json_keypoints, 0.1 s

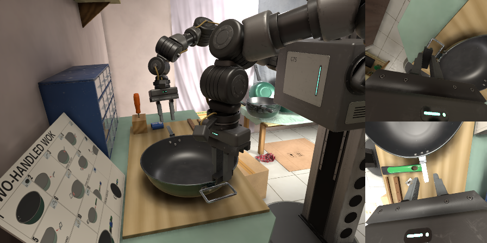R 625 -131 156, -5 28 -96, 98 19 0, 36. L 543 305 169, 0 1 -100, 47 -88 -1, 19. Base. Camera 699 729 475, -15 -92 -36, -98 18 -5
{"right": {"points": [630.8, -165.0, 271.0, 597.2, -136.4, 155.9, 652.5, -125.8, 156.2]}, "left": {"points": [543.4, 304.2, 288.8, 552.3, 287.7, 168.7, 533.9, 322.1, 168.9]}, "base": [0.0, 0.0, 0.000]}

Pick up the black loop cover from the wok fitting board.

{"right": {"points": [630.9, -165.2, 270.9, 597.2, -136.5, 155.9, 652.5, -126.0, 156.1]}, "left": {"points": [541.2, 306.2, 275.6, 544.2, 296.0, 155.6, 537.9, 314.9, 155.5]}}
